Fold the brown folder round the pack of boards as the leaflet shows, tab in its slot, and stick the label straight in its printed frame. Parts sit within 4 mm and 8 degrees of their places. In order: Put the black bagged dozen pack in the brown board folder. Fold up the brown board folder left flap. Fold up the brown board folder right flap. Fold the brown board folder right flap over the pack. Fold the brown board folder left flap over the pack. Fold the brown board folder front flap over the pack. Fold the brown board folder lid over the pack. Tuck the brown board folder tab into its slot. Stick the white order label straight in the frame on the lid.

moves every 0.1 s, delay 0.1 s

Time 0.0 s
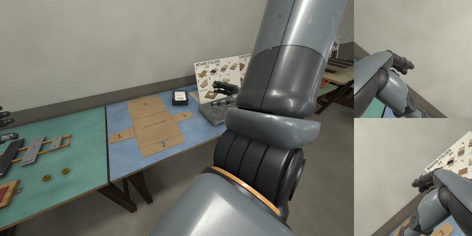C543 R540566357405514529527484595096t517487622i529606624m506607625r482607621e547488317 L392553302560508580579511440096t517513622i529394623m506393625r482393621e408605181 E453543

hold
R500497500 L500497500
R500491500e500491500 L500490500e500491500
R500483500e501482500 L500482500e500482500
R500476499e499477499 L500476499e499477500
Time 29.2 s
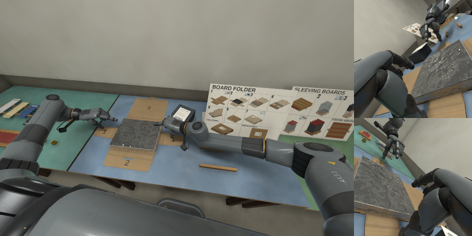C550 R482634342457586526426450545072t516487622i529605624m506544575r487540567e597583280 L400636356549587511416550481071t517513622i529395624m506456575r487460567e388587271 E512550

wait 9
R505501498497507499500t500505502i499495501e503487506 L495502499497494501500t500488502i499510501e494495492
R509503496494513499500t500511502i499489501e504478510 L490504499494487503500t500483500i498516501
R510503496493516499500t500511502i499489501 L488504499493483504500t500484496i499514498
R510504495492516499500t500511500i499488496 L488503499493483503500t500488490i499512490
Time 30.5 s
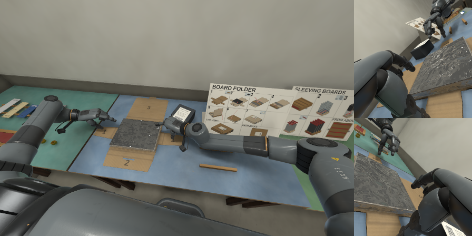C550 R484634341460588526431453555063t517492623i528599625m506544575r487540567e598578282 L398636355546588511417547471055t517502623i528405625m506456575r487460567e385585267 E512550

R511505495492516499500t500510496i499489491 L489504499493483503500t500494493i499505493
R511505495492516498500t501510490i500495494 L489504500493483503500t500497495i500503494
R511505495492516498500t500505493i500497494 L489504500493483503500t501496499i500503500m500500499r500500499
R510505495493516498500t500503494e498494504 L488504500493483504500t500500499i500501498m500500499r500500499
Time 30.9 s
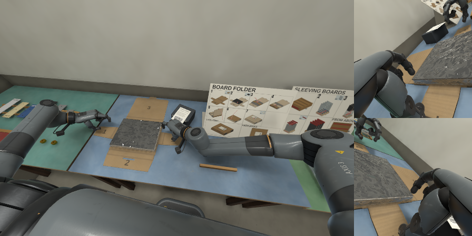C550 R489637339468592524447462575040t517507620i527584618m506544575r487540567e598572285 L393639355538592512426538445038t517490614i527416617m506456575r487460567e382582259 E512550

R510504495493516499500t500503501i500495498m500500499r500500499e496496504 L488505499493483504500i500500499m500500501r500500501
R510504495492516499500t500500498i500500499m500499500 L488505499493483503500m500500501r500500501
R510504496492516498500t500500498i500501500m500499500 L489505500493483503500
R510504496493516498500 L489504500493483504500
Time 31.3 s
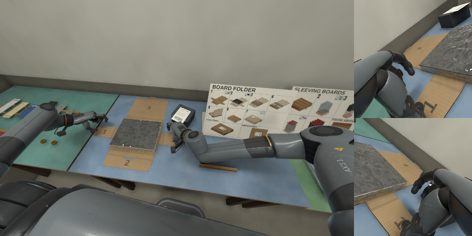C550 R494639337474595519467473590035t517511616i527581615m506544575r487540566e597570286 L387641355530595511442527424037t517490614i527418615m506456575r487460567e379577252 E512550

R510505495493516498500 L488504500493484504500
R510505495492516498500m500501500e495502503 L488504500493484504500e493476498
R510505495492516499500e495501503 L489505500493483504500e493472502
R510504496493516499500 L489505500493483503500e495470505
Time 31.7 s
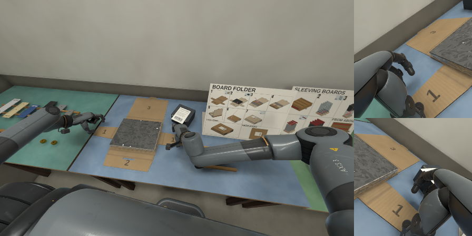C550 R499641335481597513490485598036t517510613i527583615m506543575r487540566e596572287 L382643355522597507462515409037t517490613i527418615m506456575r487460567e377569250 E512550

R510504496493516498500 L489504500494483503500e496467512
R510505496492515498500t500499501i500501501 L489505500493484504500t500501501i500499501e499465516
R509506497493513499500 L491507500493486503500e502468519
R508508501495511499500t500497503i500502503 L492507501495488502500t500502503i500497503e503476519
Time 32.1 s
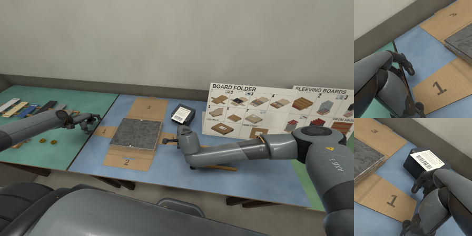C550 R503643333485599505514497599037t517510614i527583615m506544575r487540566e594573287 L377645355516599501486503401037t517490614i527417615m506456575r487460567e375554255 E512550

R506513505497507499500t500498503i500502503 L495511500497492502500t500502503i500498503e502493510
R503514509 L498514500e500508503
R501514507500501500500 L499515500e499513501
R500513503 L500513500
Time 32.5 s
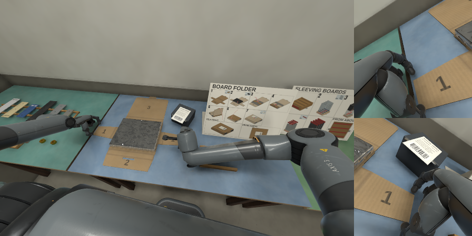C550 R506648335486599502525502597041t517507617i527586619m506544575r487540566e592576287 L374650355514599498499498400041t517493617i527415619m506456575r487460567e376550260 E512550

R501508500 L501508500
R500503500
L500508499
hold
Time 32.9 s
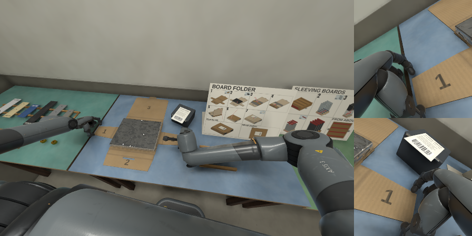C550 R506651336486599503525501597041t517508617i527586619m506544575r487540566e590577288 L374652356513599498499498400041t516493617i527415619m506456575r487460567e375553261 E512550

Rt500499501i500499500 L500507498t501499501
R498502503 L503504496
R497501504 L506502494
R498504503 L506504496
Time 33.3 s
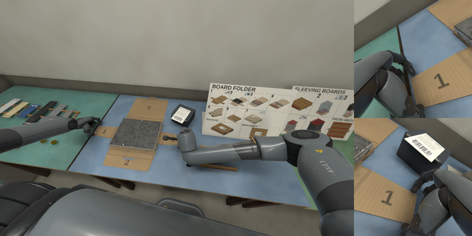C550 R505651337486599502525502597041t516507618i527585619m506544575r487540566e590577288 L375651355513599498499498400040t516491617i527414619m506456575r487460567e376552261 E512550

R499506501 L503506498t502502501
R500507501t501503496i500497496 L502507498t502499497i500503496
Rt501505493i500495493 L501507499t502497494i500505493
R500506501t501506493i500495493 Lt502497493i500505493
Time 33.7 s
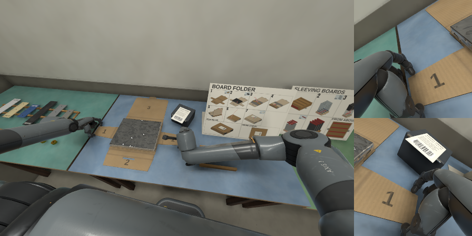C550 R505652337486599502525502597039t517508615i527583616m506544575r487540566e590578288 L376652354513599498498498400037t516490615i527417616m506456575r487460567e376551261 E512550

Rt501506494i500495494 Lt500496495i499505494
Rt501505501i500495501 Lt500496501i500505501m500500499r500500499
Rt501511501i499487500m500500497r500501498 Lt500489502i499512501m500500497r500500497
Rt501517500i498481498r500500497 Lt501483500i499519498
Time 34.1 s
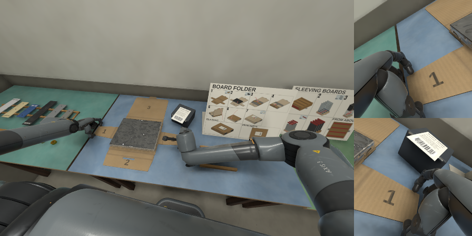C550 R505652337486599502525501597036t517511611i527583612m506544575r487540566e590578288 L376653354514599498499498400036t517489612i527417613m506456575r487460567e376551260 E512550

Rt501519497i498480495m500500497r500500497 Lt501480498i498520496m500500497r500500497
Rt502520496m500500497r500500497 Lt501480496i498520494m500500497r500500497
Rm500500497r500500497 Lm500500497r500500497
Rm500500497r500500497 Lm500500497r500500497
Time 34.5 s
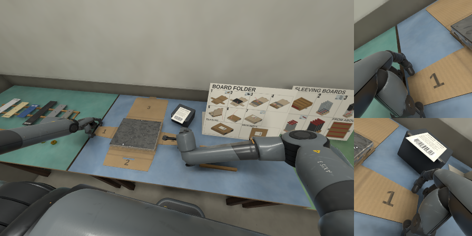C550 R505652337486599502526502597036t517511613i527582613m506544570r487540562e590578288 L376652354514599498499498400036t517489613i527418614m506456570r487460562e376551261 E512550

Rm500500497r500500497 Lm500500497r500500497
Le499511490
Rm500500497r500501498 Lm500500497r500499497e498524484
Le499530480
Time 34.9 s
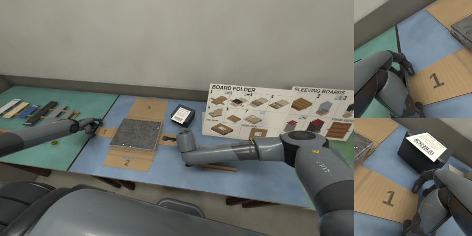C550 R505653337486599502526502597036t517511613i527582613m506544567r487540559e589579288 L376654354513599498499498400036t517489613i527419614m506456567r487460559e375554259 E512550

Rm500500497r500501498 Lm500500497e502535478
Lt502480497m500499498r500499499e505537479
L500503499e507536484
Le510537485
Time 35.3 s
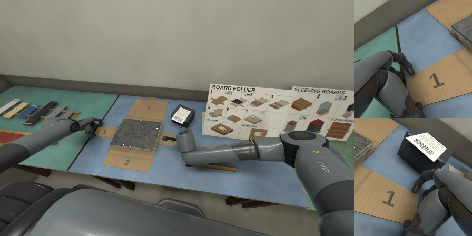C550 R505653337486599502526501597036t517511613i527582613m506544564r487542557e589578288 L376653354513599498499498400036t517489613i527418614m506455564r487458557e376567251 E512550

Le514541487
Le516539490
Le518537493
Le514526496
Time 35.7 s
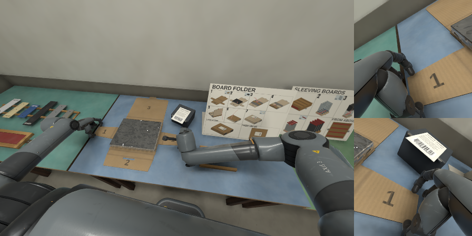C550 R505653337486599502526501597036t517511613i527582613m506544564r487542557e589578288 L376653354513599498500498400036t517489613i527419614m506455564r487458557e381583245 E512550

hold
hold
R499492498 L501493496
R497481496 L502483493
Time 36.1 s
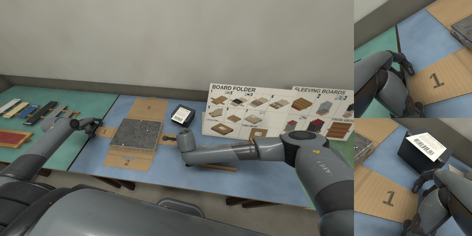C550 R505652337486599502526502597036t516511613i527582613m506544564r487542557e589578288 L376653354513599498500498400036t517489613i527419614m506455564r487458557e385589245 E512550

R493473491500499499500e501488505 L504474489
R489471486e497488507 L506471483501501500500
R484471482500499497500e491491509 L509472478501501503500
R480472478499499495500e482492512 L512474475501501505500
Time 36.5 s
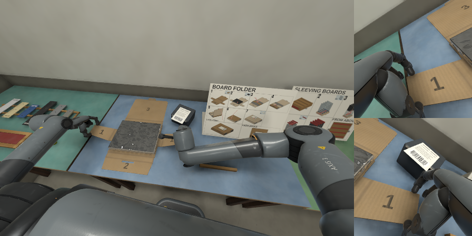C550 R502641332488599502526501597035t515511613i527582614m506544564r487542557e590574289 L378642348512599498500498400035t516489613i527418614m506455564r487458557e383585238 E512550

R475474477498499492500 L516475473502501507500
R471476476498499490500 L519477471502501509500
R468478477498499490500 L522481471501501510500
R467481480498499489500e454494514 L524484474501501510500
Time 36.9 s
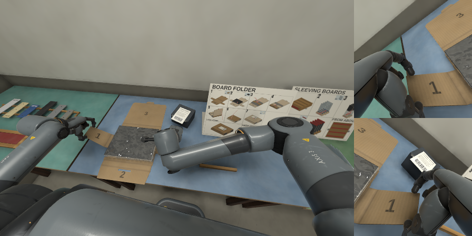C550 R492630323501600500526500596035t515512613i527582613m506544564r487542557e579572295 L385631336498600500500500400035t516488613i527418614m506455564r487458557e384581224 E512550

R468485486498499489500e452482514 L526488480501501510500
R470488492498499489500t504518496m500501500r500501500e452473512 L526491485501501510500
R474492497498499491500e458472508 L523494491501501508500
R480494500499500494500t503513498i499486497e468476504 L519496495501501506500t503486498i499515496r500499500
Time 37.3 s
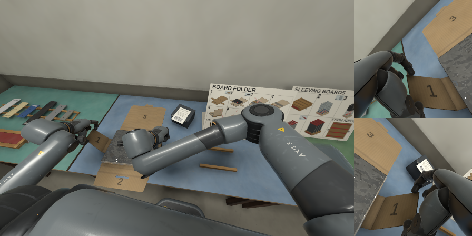C550 R480625317517598498525498597035t516512613i527582614m506545564r486542557e558565301 L395625328483598502500502400035t517488613i527418614m506455564r487458557e388580214 E512550

R489495500499500497500t501505499i500495499m500499500e481482502 L512497497501501504500t501495500i500505499r500499500
R497495500500499499500t499500501i500501501r500499500e494489501 L504497499t499501501i500500501r500501500
R504495499500499501500t499499502i500502502e504489502 L497497500500501499500t499501502i500499502r500501500
R508495499500500503500t500499501i500501501m500500501e510488502 L492496501499500497500t499506503i500494504m500501505r500502504
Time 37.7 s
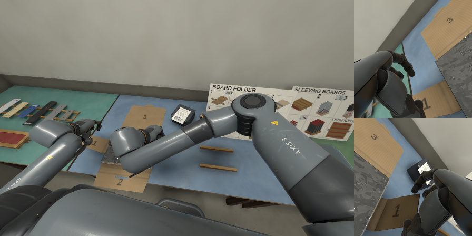C550 R477623317522597497525497597035t516512613i527582614m506544564r487542557e549558302 L399624327478597503499503400033t517487614i527420615m506455564r487458557e389581214 E512550

R512496499501500504500t500494506i500505507m500499505r500499505e516486502 L488496501499500495500t500508508i501491510m500502507r500502506
R516495498501500506500t501495506i500502505m500500506e520481502 L485495502500501495500t500507507i500495505m500501507r500502506e499497499
R522494497501500507500t501494507i500505508m500500506r500499506e529486501 L479494503499500493500t500506505i500495504m500500506r500500506
R527492497501500508500t501497503i500501502m500500506r500499505e540491498 L474491503499500491500t501502502i500499502
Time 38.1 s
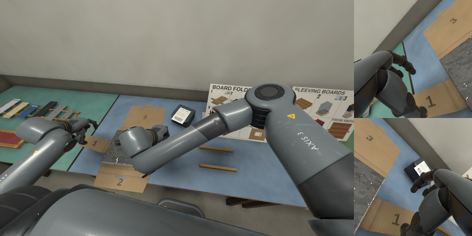C550 R482621317515599498525498597043t516506619i527587621m506544569r487541561e555551303 L393622328485599502498502400046t516496622i527411623m506457571r487460563e388579213 E512550

R531491496501500510500t501494503i501506503m500500505r500500504e547493494 L469490504499500490500t501505501i501494502e500506506
R531491495501500510500t501492502i501508501r500500503e547495491 L470490504499500491500t501507501i501494501m500500501r500500501e501512509
R520495497500501506500e530497494 L481493503499500494500t500506500
R506499499t500496500
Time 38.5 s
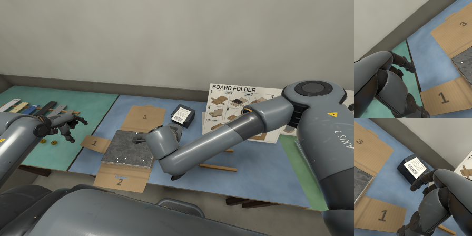C550 R495617315500600500525500597056t517498624i528596625m506544574r487540566e575547300 L381618330499600500499500400056t517503624i528404625m506457574r487460566e387580216 E512550

R500500500500500500500
L499501500
R500500500
hold
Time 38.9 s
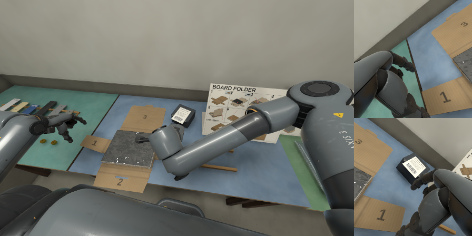C550 R495617315500600500525500597058t517495623i528597625m506544575r487540567e578547300 L380618330500600500499500400058t517504624i528403625m506457574r487460566e387580217 E512550

Lt517490502i501493498m500499506r500500502
Lt545466496i503476490m500490530r500501515
Lt556439479i504465481m500448549r499475546
Lt537422460i504468479m500405528r494424545
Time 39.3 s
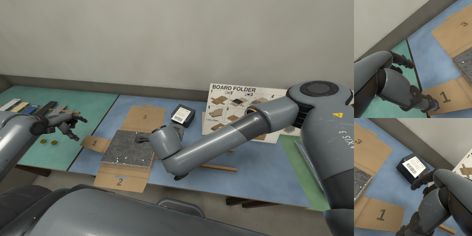C550 R495617315500600500525500597059t517495623i528597625m506544575r487540567e577547300 L380618330500600500499500400048t551484624i530386619m506453596r487461578e387580217 E512550

Lt500427455m500408496r492404515
Lt482453471i501493493m500447480r493423482
Lt483479488i500497496
Lt493494497i500499498m500492492r499490490
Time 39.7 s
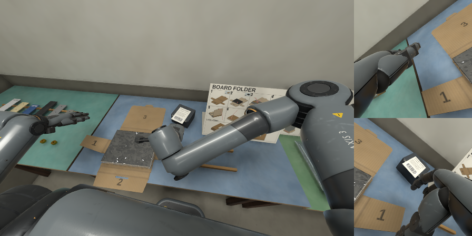C550 R495617315500600500525500597059t517495623i528597625m506544575r487540567e577547300 L380618330500600500499500400028t567402576i533362603m506353608r479361603e387580217 E512550

Lt493496499i501496495r500498497
Rt517510502i501508498m500500506r500500501
Rt546536496i502522492m500511531r500499515 Lr500499499
Rt557563478i503531484m500553549r499526546 Lt500500499i501495494
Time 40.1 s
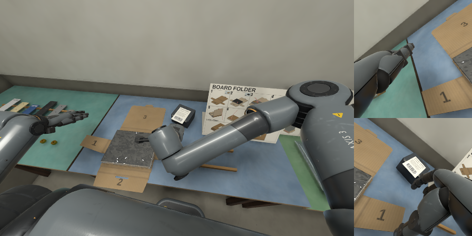C550 R495617315500600500525500597056t528501625i529602623m506543579r487540568e577547300 L380618330500600500499500400026t559397574i533362602m506347602r478356597e387580217 E512550

Rt536580459i504535476m500596526r494576545 Lt501500500
Rt497573456i503524480m500594492r492596515 Lt499500500
Rr493576482 Lt499500500i500500499
Rm500516488
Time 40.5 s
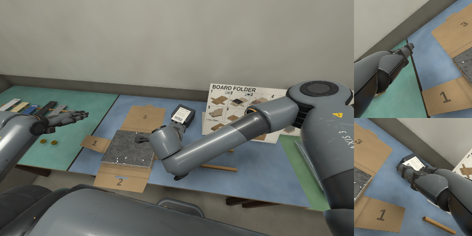C550 R495617315500600500525500597034t573591580i533641599m506643611r480624613e577547300 L380618330500600500499500400027t558397574i533359599m506347602r478356597e387580217 E512550

Rt491506497m500505495
R501500500499499500500t494503498r500503497 L500500499i501496495
R506500499497493498500 L497504493501501500500
R512501498495486497500 L494508486502503500500
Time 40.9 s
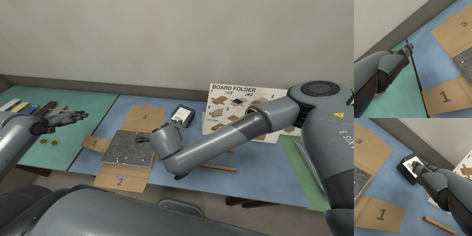C550 R495617315500600499523501597028t559602574i533642597m506652602r478644597e578547300 L380618329500600500498500400027t558397574i533361601m506347601r478356597e387580217 E512550

R515501498494483497500 L492509483502504499500
R515500497494483497500t499501500 L492509484502504499500e512509488
R514501498494483497500 L492510484501504500500e515515490
R514502498493483497500t500501500 L492510484501504500500e513511490
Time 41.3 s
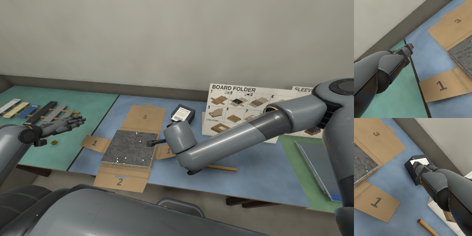C550 R502617314507599492498508600028t557603574i533642597m506653602r478644597e587543296 L377622323501600503492503400027t558397574i533360600m506347601r478356597e391582211 E512550

R514501498493483496500t501500500 L492510484501504500500
R514500498494483496500 L492510484501504500500
R514501498494483497500e515489489 L492510484502504500500e512507492
R514501498494483497500 L492510484502504499500e515514495
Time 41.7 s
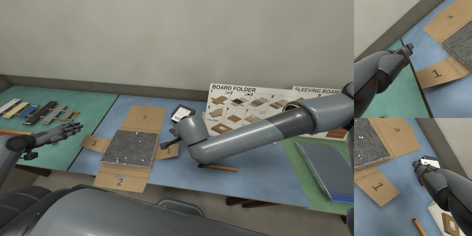C550 R508618313516598485472519594028t558603574i533642597m506653602r478644597e595539291 L373626315501600505486505401027t558397574i533360600m506347601r478356597e396585206 E512550

R514501497493483497500 L492510484501504499500e512511495
R514501497493483497500 L492510484501504500500
R514501497494483496500 L492510484501504500500
R514501497494483496500 L492510483501504500500
